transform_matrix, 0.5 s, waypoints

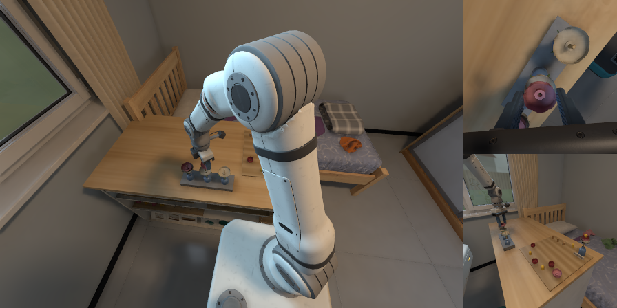R 372 345 170, 0 0 -100, -75 -66 0, 46. Base. Camera -3 163 757, 60 11 -79, 17 -98 0
matrix: 0.659 -0.752 0.004 0.372 -0.752 -0.659 -0.004 0.345 0.006 0.000 -1.000 0.170; gripper: 0.046
base: 0.000 0.000 0.000

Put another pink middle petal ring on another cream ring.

matrix: 0.659 -0.752 0.003 0.367 -0.752 -0.659 -0.002 0.351 0.004 -0.001 -1.000 0.157; gripper: 0.036
